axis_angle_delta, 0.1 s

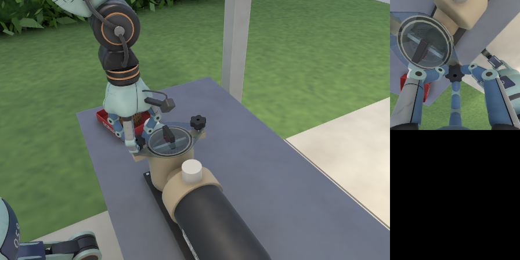R 332 -17 846, 0 0 -100, -99 -12 0, 25, tips 0 -20 145, 18 10 145, -17 12 145. Base. Camera 242 -492 1248, 34 70 -63, 89 -45 -2

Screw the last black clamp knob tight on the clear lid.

position: 0.0 0.0 0.2; rotation: -0.06 0.35 -0.93 0.2; gripper: 0.0; thumb: 0.0 0.8 -0.4; index: -1.2 -0.6 -0.7; middle: 1.1 -0.8 -0.7
base: 0.0 0.0 0.0
